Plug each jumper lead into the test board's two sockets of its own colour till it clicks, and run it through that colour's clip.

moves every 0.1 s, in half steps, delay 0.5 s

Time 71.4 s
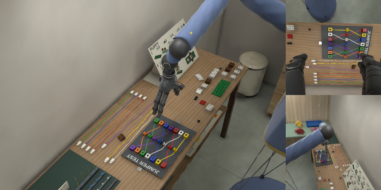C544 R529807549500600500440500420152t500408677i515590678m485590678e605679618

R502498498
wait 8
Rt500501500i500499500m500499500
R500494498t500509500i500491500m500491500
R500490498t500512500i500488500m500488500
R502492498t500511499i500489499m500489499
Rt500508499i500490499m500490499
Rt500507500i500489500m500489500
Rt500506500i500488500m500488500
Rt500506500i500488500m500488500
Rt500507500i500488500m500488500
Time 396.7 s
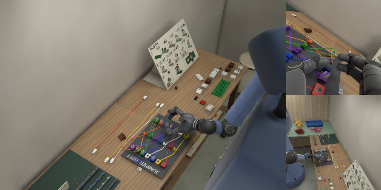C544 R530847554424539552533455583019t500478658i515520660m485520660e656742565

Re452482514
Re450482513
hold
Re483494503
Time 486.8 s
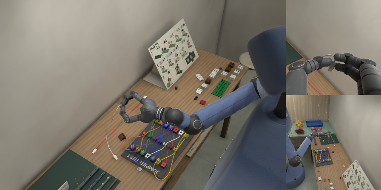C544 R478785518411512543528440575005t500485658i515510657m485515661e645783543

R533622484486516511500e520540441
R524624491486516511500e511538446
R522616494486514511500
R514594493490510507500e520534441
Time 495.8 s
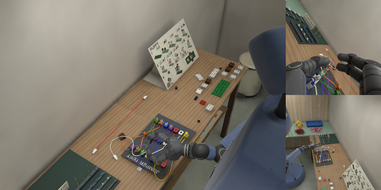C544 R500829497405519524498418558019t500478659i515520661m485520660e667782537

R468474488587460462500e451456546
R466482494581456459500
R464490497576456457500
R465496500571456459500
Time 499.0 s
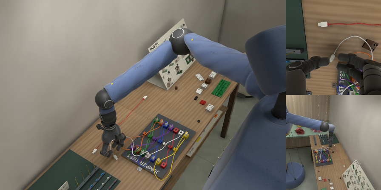C544 R459856508503600495559502580019t500478659i515520661m485520660e543717551

R500536496
R501524498
R501518498
R501516498
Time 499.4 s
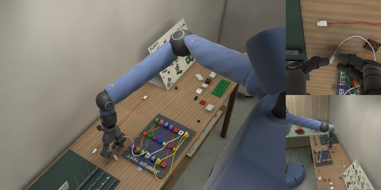C544 R459856508503600496560502580019t500478659i515520661m485520660e543718551

R500510496
hold
hold
Rt500505500i500496501m500495500
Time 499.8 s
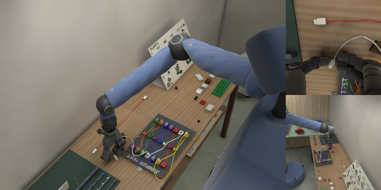C544 R459864508503600495560502580019t500478659i515520661m485520660e542722549

hold
Rt500505500m500495500
R502504496t500503500i500496501m500495500
Rt500503500
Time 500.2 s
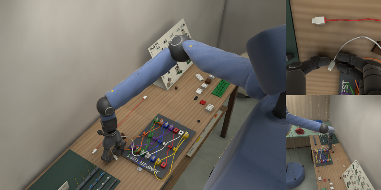C544 R459865508502600496560502580019t500479658i515520659m485520660e542723549

Rt500498500i500496501m500501500
Rt500500499i500500501m500499499
Rt500503498i500499499m500496498
Rt500506497i500497499m500494498
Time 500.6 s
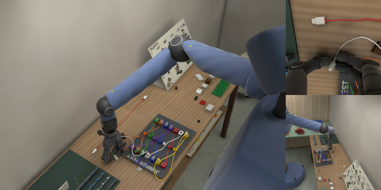C544 R459865508502600496560502580009t500484658i515516659m485515660e542723549

Rt500506497m500494498
R502496496
R502484496
R500468496t500506498m500493498
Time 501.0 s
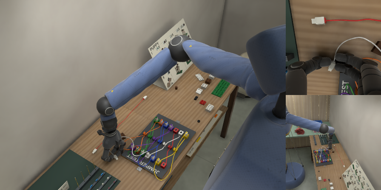C544 R459865508502600496560502580008t500483658i515514658m485514659e542723549

R500452496t500506497
R502458496
R501478498t500507497i500498500m500492497
R501494498
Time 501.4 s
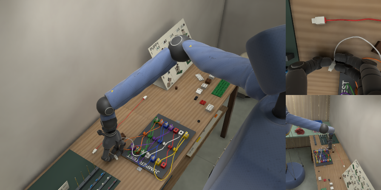C544 R459864508503600496560502580006t500484658i515511658m485514660e542722549

hold
hold
hold
R509468504t500505497m500492497
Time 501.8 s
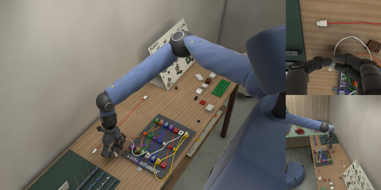C544 R459857508502600496560502580005t500485658i515511658m485514661e543718551

R521434512504502502500m500493497
R536404522515516511500
R550388526528532521500t500504497i500500501
R556372531535544531500t500504498
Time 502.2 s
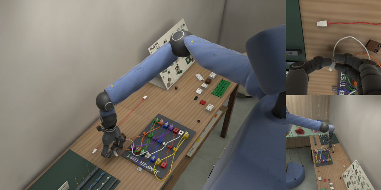C544 R459857508503600496560502580005t500485659i515510658m485514661e543718551

R554364531531552538500m500494498e568424539
R547356527515560544500e585426544
R540350522497562547500t500504498e611436547
R533354519480560546500t500503498i500501500e637452547
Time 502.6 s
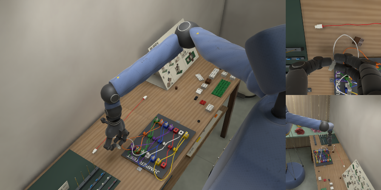C544 R466839513494600507569499573005t500485659i515510659m485514661e554706559

R525364513468556543500m500495498e645472542
R519362511460554541500e655480536
R518358508453554543500t500503499e661480527
R518370495448558538500t500503498e637486517
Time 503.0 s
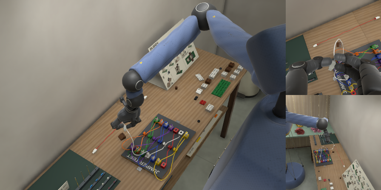C544 R476808520471592525591518538005t500485659i515511660m485514661e573690569

R508394473444562528500e584486507
R497424453442562518500e537486501
R488462433447560507500t500504498i500499499
R484486423453556497500m500494498
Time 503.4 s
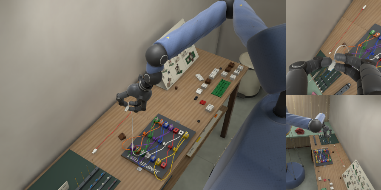C544 R481779523451586517586551490006t500485659i515512660m485514661e604683577

R482500418456554491500
R483506414459556488500
R486508413460558487500e408488481
R485510410463558486500e404486475
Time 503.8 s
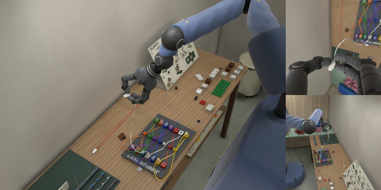C544 R482762514444583507560547435006t500485659i515512660m485514661e611679577

R483510409463560486500e404494471
R481512409463562484500m500495498e406502470
R481510409466564483500e404504464
R483512405467566481500e406506461
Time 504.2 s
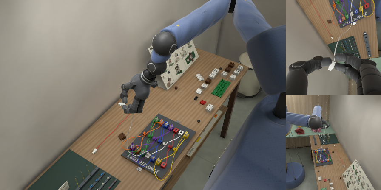C544 R478763497453588502528517406006t500484659i515512659m485514662e590676573

R482512402467568481500e411508459
R482514402470570480500t500503498
R482518402471572476500e412504448
R487538416476576476500e419466440
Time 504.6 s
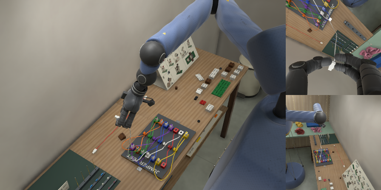C544 R475766477463593497483490402006t500484659i515511659m485514662e568674566

R497576442482582472500e431478448
R511612476488578473500e450540469
R521634512497566477500e472586494
R528640534502558481500e488598503
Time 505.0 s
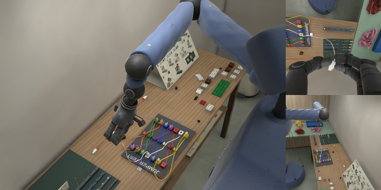C544 R471770457476597492434477428006t500484659i515511659m485514662e547675554

R530642542505554483500e491596500
R533634543509550484500e493584497
R542620554511544485500e495538498
R551598568511536490500e515524511
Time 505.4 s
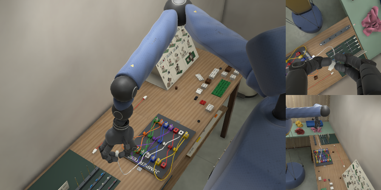C544 R473793451491599493403489477006t500484659i515511659m485514662e534679546

R559572583510526491500e539522530
R569556592510518493500e558526543
R573542598509514495500e567518547
R572532600509510495500e574508550
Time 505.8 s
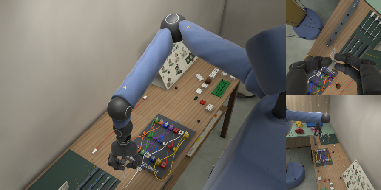C544 R481822462502600500401502514006t500484659i515511659m485513662e532695545

R571530597509508495500e574508546
R568532594509508495500e568506539
R566536588511508496500e572528536
R556542575511508494500e560538529
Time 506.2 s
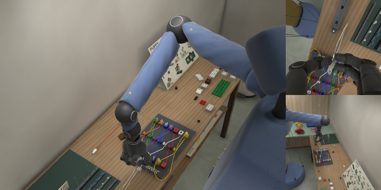C544 R495836481508600506405506530006t500484659i515511659m485513662e543699553

R541554555512504492500
R528556541512500492500
R526550536510500491500
R531526540509500495500
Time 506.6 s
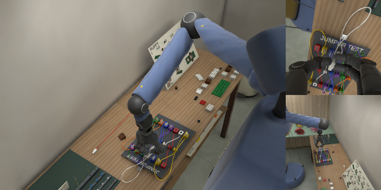C544 R510844503512599511407507537006t500484659i515511659m485513662e559702563

R536494542e536488518
R542476545e553470528
R543478547500500500500
R541490551
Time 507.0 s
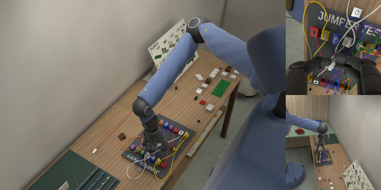C544 R517855514518597518408509539006t500484659i515511659m485513662e562710563

R538496547
R528498536
R512498516
R502498501
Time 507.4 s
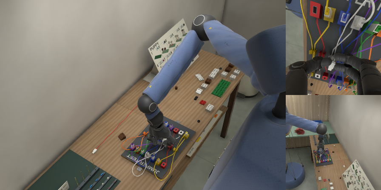C544 R526853524518596520408509539006t500484659i515511659m485513662e572706568

hold
hold
hold
R504506500504490495500
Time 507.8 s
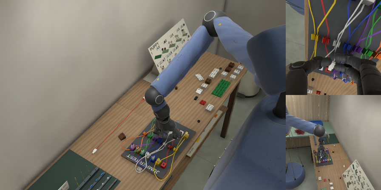C544 R532853532518596519408509539006t500484659i515511659m485513662e581705571

R506516501509484491500e460508487
R503520499508488492500
R501520498503494497500
R501520498
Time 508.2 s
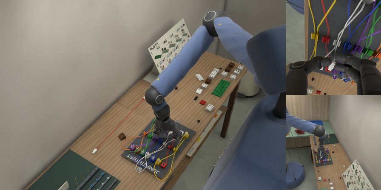C544 R532854532518596520408509539006t500484659i515511659m485513662e581705571

R503518499
R498508499500502500500
R496502498500504500500
R501498494500506500500
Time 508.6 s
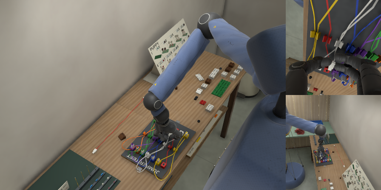C544 R533858533521595525406512532006t500484659i515511659m485513662e574707569

R504498491501510498500
R509498489501512498500
R512498488500512500500
R516498488500514500500
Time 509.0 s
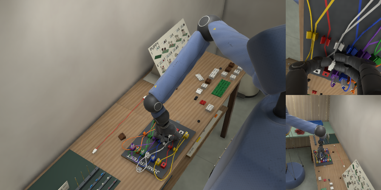C544 R533860533520595525406512533005t500484659i515510658m485513662e575709569

R516496488503516499500
R510498491e498502499
R504498495e498500499
Re502500501
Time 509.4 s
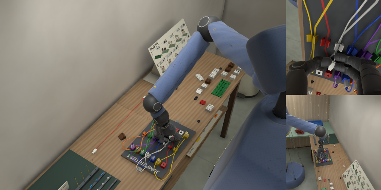C544 R534861532522595523409512541005t500484659i515511659m485513662e576710569

hold
R501496498497500501500
R507494499493500506500
R513492499491500509500t500505497i500499500m500494497
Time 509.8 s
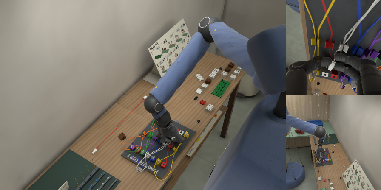C544 R537860530524594522413512547005t500484659i515511659m485513662e576711569

R521488503494500508500t500511493i500495497m500489494
R521486503t500517489i500490495m500484491
R513490501t500520486i500488493m500481489
Rt500520486
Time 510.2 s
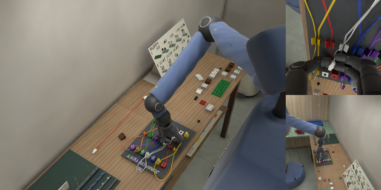C544 R537860530523595520412511547005t500484659i515511659m485513662e579710570

Rt500520486i500494498m500478488
Rt500520486
hold
Rt500521486i500495498m500476487
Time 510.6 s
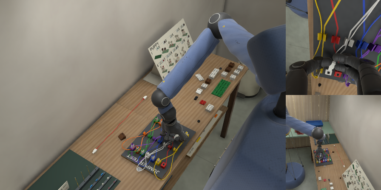C544 R541858531519597517412509546000t500486659i515503655m485515662e587709573

R501496498501502503500
R502488501502510516500
R502482505504520535500e606492523
R506480507509528550500t500521484i500494496m500474486e641496523
R508482508513534556500
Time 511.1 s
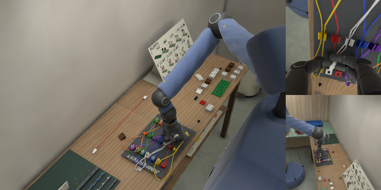C544 R541858531519597517412509547000t500487660i515500655m485516663e587709573

R508484506511536555500
R507488505509532554500
R504488506507528549500
R505490504504522541500
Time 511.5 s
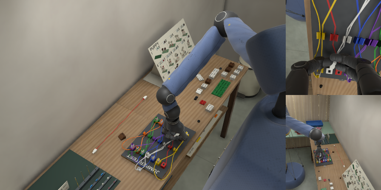C544 R540856532505598518417494555000t500488660i515500655m485516663e605707576

R503490503502518536500e637536473
R503492503502516536500e633548463
R505492502502516536500e619552459
R507492503502516534500e595546463
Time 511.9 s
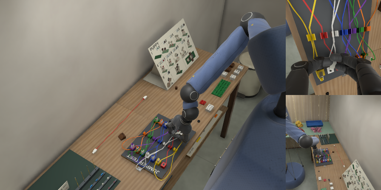C544 R541854534473592528442462572000t500488660i515500655m485516663e636714576

R507492503503514532500e566540470
R505494504503514532500
R505494504502516534500
R508494501504516537500
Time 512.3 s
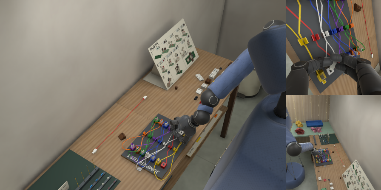C544 R541852536456583534464449578000t500488660i515500655m485516663e660723570

R511494500505516537500
R513496501507518538500
R511496500507520543500
R513494499508522552500e482594466
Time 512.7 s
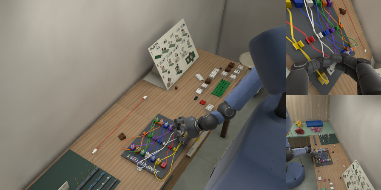C544 R542851537444572540485443581000t500488660i515500655m485516663e669732565

R515494500505522557500e478596462
R515496500505516548500
R511496500506510536500
R507496499504508530500e508552466
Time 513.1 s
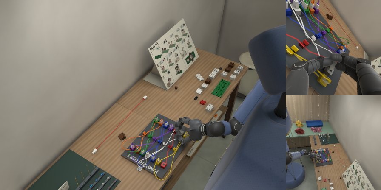C544 R544850538433555549511441580000t500488660i515500655m485516663e669746559

R505496498503508528500e530552456
R508498497501506527500e543552447
R507498499503504528500e545550443
R509500500503504528500e542552440
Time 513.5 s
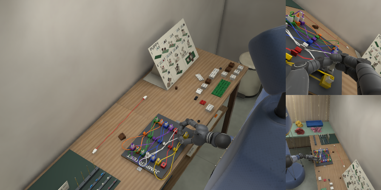C544 R546848539425529559540449576000t500488660i515500655m485516663e666761553

R509500500502504521500e529538454
R505500498e514518478
R501498498501500503500
R499498497
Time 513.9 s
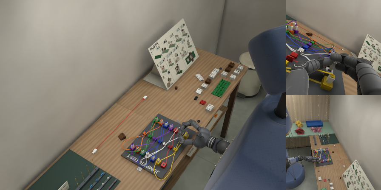C544 R548848540424513563553458573000t500488660i515500655m485516663e674772542

hold
hold
hold
hold
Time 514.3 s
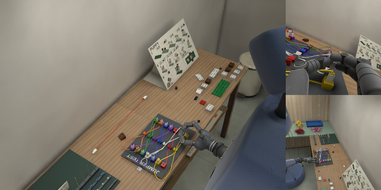C544 R549848540424504565559464572000t500488660i515500655m485516663e678777536

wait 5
Re507500494
Re520504485
Re527506479
Re528506477
Re528506475
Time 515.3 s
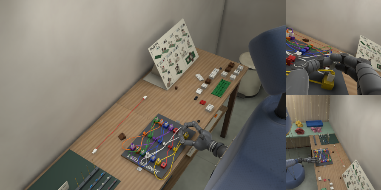C544 R549848540424503565559464572000t500488660i515500655m485516663e678777536

Re528506475
Re527506475
Re527506475
Re526506476
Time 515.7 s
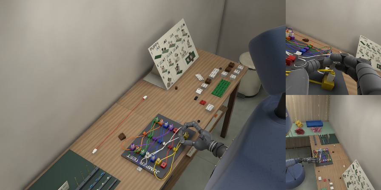C544 R549848540424503565560464572000t500488660i515500655m485516663e682778532

hold
hold
hold
R499498497
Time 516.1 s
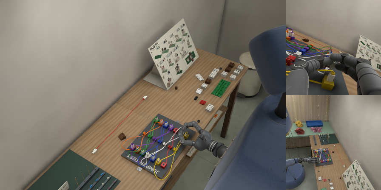C544 R549848540424503565560464572000t500488660i515500655m485516663e688780527

R499502497502494501500
R498506499501488503500
R498506499501490503500
R498504499
R498502499
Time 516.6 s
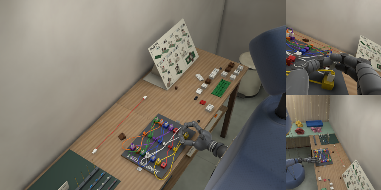C544 R549848540424503565560464572000t500488660i515500655m485516663e690781525

R498502499
hold
R501504498
R501506498
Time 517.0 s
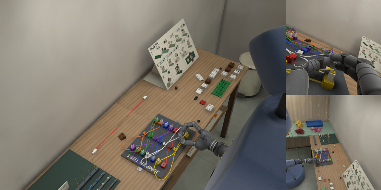C544 R548850540420502560556464575000t500488660i515500655m485516663e690779526

R501508498
hold
R502508496499500497500
hold
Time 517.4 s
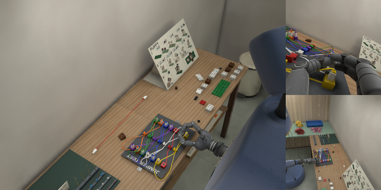C544 R548850541420502560556464575000t500489660i515500655m485514663e690779526

hold
R502500496
R502494496
R502490496
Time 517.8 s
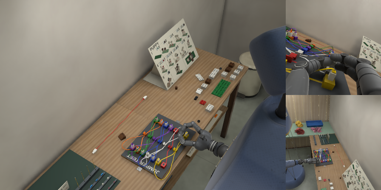C544 R548850541420502560556464575000t500489660i515500655m485514663e690779526

R502486496502498501500
R502490496503488499500
R503494499502478495500
R504498500505468493500
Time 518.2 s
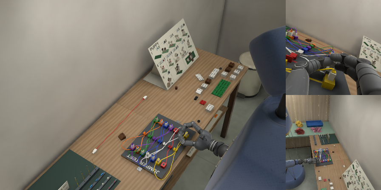C544 R548850541420503560555464575000t500489660i515500655m485514663e690779527

R505498498506464496500
R505498498507466499500
R505500498506474501500
R503498497504484500500
